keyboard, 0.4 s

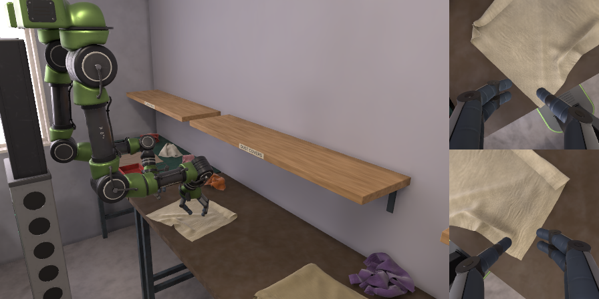R -115 727 1298, 18 95 26, 98 -14 -17, 40, tips 0 -29 146, 12 28 147, -12 28 147. L -297 727 1470, 27 96 11, -7 13 -99, 39, tips 0 29 146, 12 -28 146, -12 -28 147. Base. Camera 1607, 0 33 94, 100 0 0

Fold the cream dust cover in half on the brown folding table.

R> d7 w15 k2 q15 l7 L> d10 w15 i6 e11
